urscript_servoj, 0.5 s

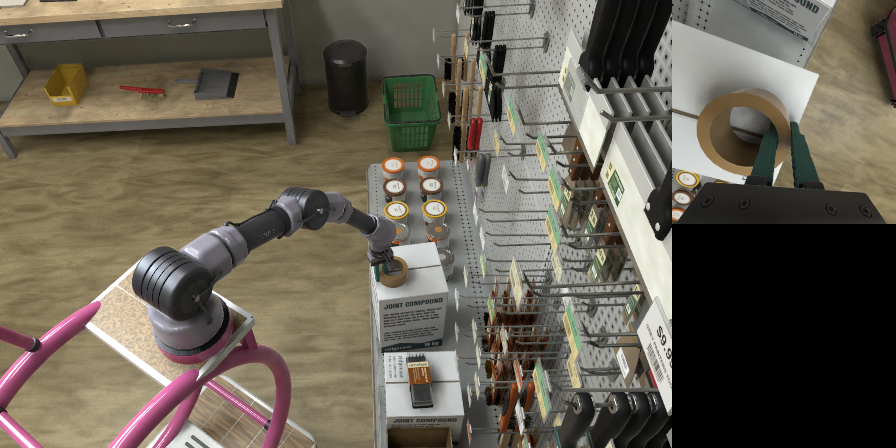R joints 0 103 -18 44 18 43 -86, 885 -180 376, 0 0 -100, -82 57 0, 16. Camera -145 -878 2035, 51 44 -74, 58 -81 -7
servoj([-0.0006, 1.7927, -0.3071, 0.7615, 0.3136, 0.7467, -1.5014])
rq_move(205)

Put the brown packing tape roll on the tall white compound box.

servoj([-0.0165, 1.6870, -0.2876, 0.9140, 0.3334, 0.6984, -1.5251])
rq_move(108)
